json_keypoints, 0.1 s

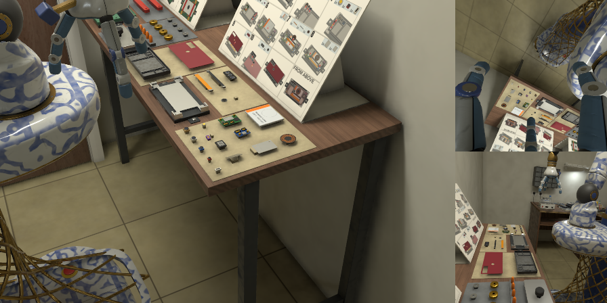R 192 -262 1071, 0 0 -100, 0 100 0, 142, tips 0 -82 147, 71 41 147, -71 41 147. Base. Camera 16 -980 1436, 38 71 -60, 88 -48 -2
{"arm": {"points": [191.7, -261.8, 1191.3, 191.6, -342.8, 1071.3, 191.6, -180.7, 1071.3], "thumb": [0.0, -81.8, 146.7], "index": [70.7, 40.8, 146.7], "middle": [-70.7, 40.8, 146.7]}, "base": [0.0, 0.0, 0.000]}

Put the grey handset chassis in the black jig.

{"arm": {"points": [191.0, -261.7, 1191.4, 191.0, -342.7, 1071.4, 191.0, -180.6, 1071.4]}, "base": [10.6, 0.4, -0.032]}
